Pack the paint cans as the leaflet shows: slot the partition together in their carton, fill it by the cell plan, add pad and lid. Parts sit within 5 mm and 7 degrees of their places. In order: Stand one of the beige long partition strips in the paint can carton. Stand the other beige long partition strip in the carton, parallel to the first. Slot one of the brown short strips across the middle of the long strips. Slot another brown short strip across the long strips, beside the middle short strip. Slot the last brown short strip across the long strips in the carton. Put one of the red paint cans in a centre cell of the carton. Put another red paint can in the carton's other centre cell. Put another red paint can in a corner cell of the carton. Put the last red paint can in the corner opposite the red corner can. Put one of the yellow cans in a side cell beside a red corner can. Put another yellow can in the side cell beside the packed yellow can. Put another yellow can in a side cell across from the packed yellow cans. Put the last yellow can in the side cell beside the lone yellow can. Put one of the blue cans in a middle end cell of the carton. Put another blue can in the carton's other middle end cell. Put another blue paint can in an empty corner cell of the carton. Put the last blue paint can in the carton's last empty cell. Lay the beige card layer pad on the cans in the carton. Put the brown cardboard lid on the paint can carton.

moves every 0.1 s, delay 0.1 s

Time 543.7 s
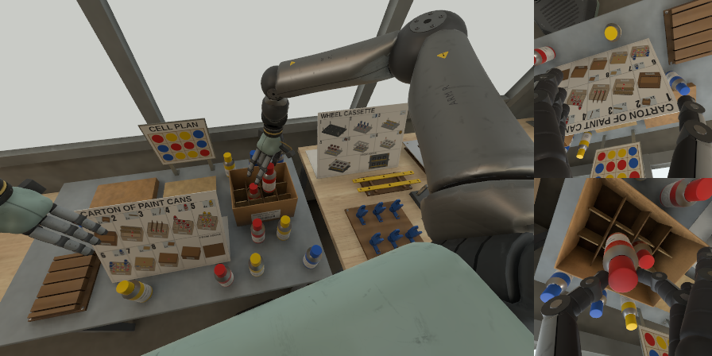C552 R499641370494600493430491429028t500476644i523587641m500522646r477579645e559534338 L382607295500600500402500519126t500576645i523426647m500426647r477426647e357520227

R501540498e494530504
R502535498e494525503
R501528499
R501520499501500500500
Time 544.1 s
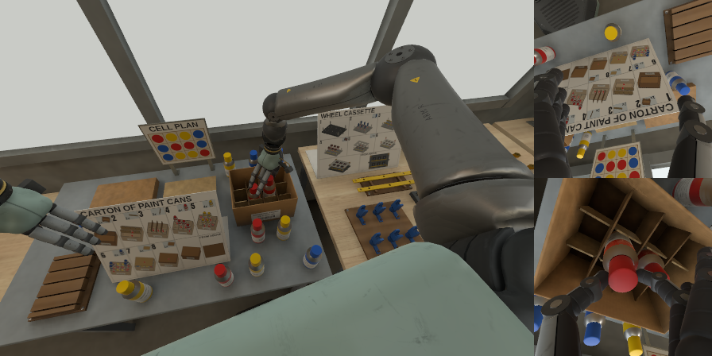C552 R499658369494600494430491429028t500476644i523587641m500522646r477579645e557546339 L382607295500600500402500519126t500576645i523426647m500426647r477426647e357520227

R501512499
R501504499
hold
hold
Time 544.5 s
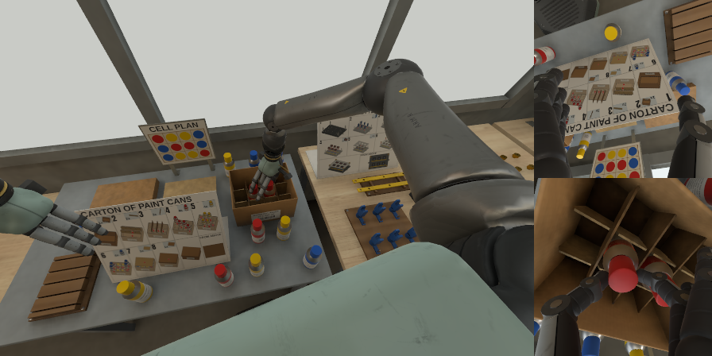C552 R499665369494600495430492429028t500476644i523587641m500522646r477579645e556550340 L382607295500600500402500519126t500576645i523426647m500426647r477426647e357520227

hold
R501500499t500509497m500486496r500499500
Rt500503499m500495499
Rt500499500m500501500r500501500
Rr500501500
Rt500499500
Rt500499500m500501500
